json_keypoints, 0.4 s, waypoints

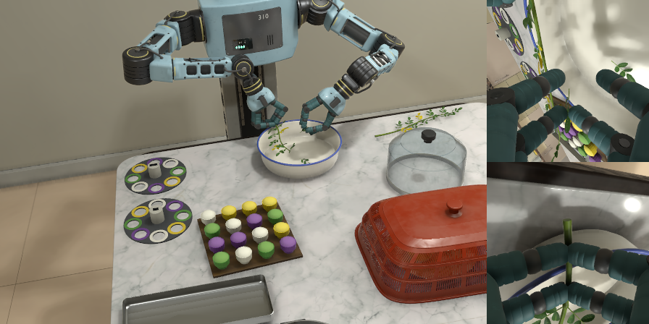R 386 0 815, 20 37 -91, -19 92 33, 0, tips 19 -6 109, 19 6 109, -19 6 109, -19 -6 109. L 504 70 873, 5 -78 -63, 32 61 -73, 25, tips 19 31 131, 19 -10 131, -19 -8 130, -19 8 131. Base. Camera 1951 -304 1786, -82 10 -57, 18 98 -9
{"right": {"points": [362.5, -43.5, 924.2, 388.1, -8.8, 811.8, 384.4, 9.7, 818.4], "thumb": [18.6, -5.9, 108.8], "index": [18.6, 6.3, 108.8], "middle": [-18.6, 5.9, 109.0], "ring": [-18.6, -6.2, 109.0]}, "left": {"points": [497.6, 163.7, 948.5, 511.4, 83.9, 857.2, 497.0, 56.7, 889.7], "thumb": [18.6, 31.0, 131.1], "index": [18.6, -10.0, 131.0], "middle": [-18.6, -7.9, 130.3], "ring": [-18.6, 8.4, 130.6]}, "base": [0.0, 0.0, 0.000]}

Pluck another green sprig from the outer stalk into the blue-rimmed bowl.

{"right": {"points": [363.0, -43.5, 921.8, 388.3, -9.0, 809.2, 384.5, 9.8, 816.0], "thumb": [18.6, 1.0, 102.9], "index": [18.6, -5.6, 97.9], "middle": [-18.6, -3.9, 102.5], "ring": [-18.6, 3.0, 102.6]}, "left": {"points": [505.8, 150.1, 894.8, 506.0, 81.1, 794.1, 505.8, 49.3, 825.9], "thumb": [18.6, 31.2, 131.1], "index": [18.6, -10.4, 131.0], "middle": [-18.6, -0.6, 126.9], "ring": [-18.6, 0.7, 126.7]}}
